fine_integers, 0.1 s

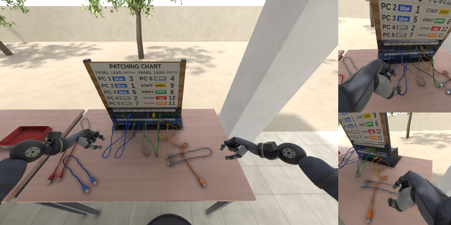R 410 -273 961, -12 64 -76, 98 18 0, 18, tips 15 24 124, 15 70 125, 7 43 74, -10 40 66, -21 39 60. L 445 334 994, 9 -63 -77, -99 -14 0, 17, tips 15 -24 124, 15 -70 125, 7 -43 74, -10 -40 66, -21 -39 60. Base. Head 0 42. Camera 134 0 1471, 74 0 -67, 0 -100 0
41027,-27272,96059,-16201,-19440,-5984,1757,1482,2393,12399,1526,6962,12539,654,4337,7424,-961,4010,6619,-2101,3888,5987,44524,33420,99422,19591,-17031,7136,1746,1501,-2395,12411,1489,-6955,12520,671,-4326,7373,-981,-4011,6591,-2100,-3919,5983,0,0,0,-8,7317

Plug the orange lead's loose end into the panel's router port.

40532,-26132,95542,-14416,-20530,-5318,1760,1491,2320,12434,1495,7015,12535,651,4346,7444,-975,4033,6546,-2124,3932,5953,44498,33443,99424,19586,-17029,7142,1722,1497,-2358,12424,1497,-6973,12522,665,-4342,7370,-987,-4002,6588,-2110,-3924,5932,2,0,-5,-10,7317
